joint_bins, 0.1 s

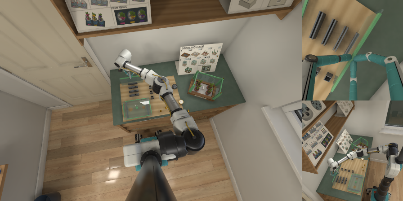R joints 76 -6 -80 45 72 -88 50, 696 77 147, 0 1 -100, 100 1 0, 2, tips 0 -8 195, 5 5 195, -5 5 195. Torso joints 502. Base. Camera 34 -12 1161, 35 -6 -93, -17 -99 0

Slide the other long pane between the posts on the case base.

132 133 127 140 132 124 134 1 128 128 128 128 128 128 128 128 128 128 128 128 128
